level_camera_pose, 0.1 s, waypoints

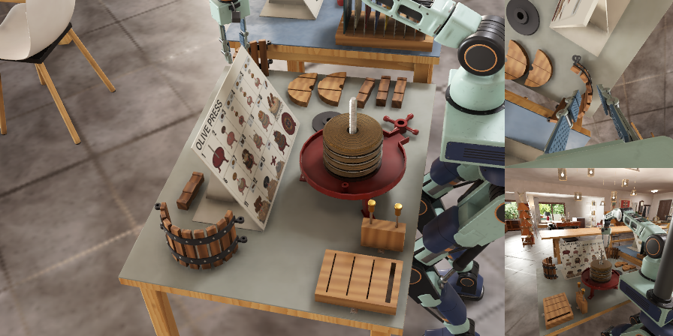R -149 1094 1627, 0 100 1, -87 0 -49, 40. Base. Camera 1274, -6 69 72, 100 9 0
R463774657500600501413500451040 B500500500

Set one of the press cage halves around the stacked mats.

R462782657500600501413500451040
